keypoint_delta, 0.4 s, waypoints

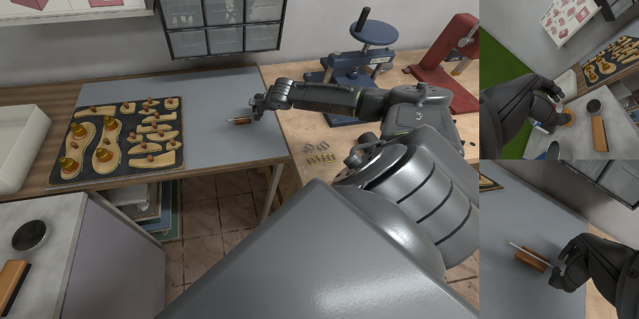R 54 563 572, -24 97 -3, -12 0 99, 8, tips 14 24 91, 14 54 92, 6 36 62, -8 34 56, -18 33 50. L -483 318 -23, -14 94 31, 40 34 -85, 30, tips 13 -18 105, 20 -61 106, 6 -61 106, -8 -34 55, -18 -33 50. Base. Head -40 56. Camera 601, 0 83 56, 100 0 0

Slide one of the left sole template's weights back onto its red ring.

R499450467500500495499500504t500500500i500500500m500500500r500500499l501500499 L500500500502501496498498503t500500500i500499500l500500500 E501500
